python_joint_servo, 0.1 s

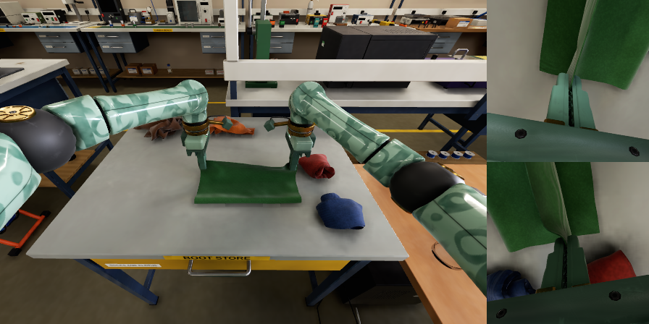R joints 84 16 -59 61 114 -134 -3, 619 -156 857, -9 0 -100, 100 1 -9, 2. L joints 105 16 -102 59 133 -102 -16, 621 127 861, -9 0 -100, -100 0 9, 2. Torso joints 230. Base. Head 0 43. Camera 197 0 1269, 73 0 -68, 0 -100 0
right.servo_j([1.462, 0.287, -1.037, 1.067, 1.997, -2.339, -0.055])
right.gripper.move(0.002)
left.servo_j([1.827, 0.273, -1.785, 1.027, 2.314, -1.776, -0.287])
left.gripper.move(0.002)
torso.move(0.230)
base.move(0.000, 0.000, 0.000)
head.move(0.000, 0.752)

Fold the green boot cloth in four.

right.servo_j([1.441, 0.249, -1.015, 0.982, 1.905, -2.283, -0.149])
right.gripper.move(0.001)
left.servo_j([1.782, 0.228, -1.775, 0.921, 2.296, -1.773, -0.345])
left.gripper.move(0.000)
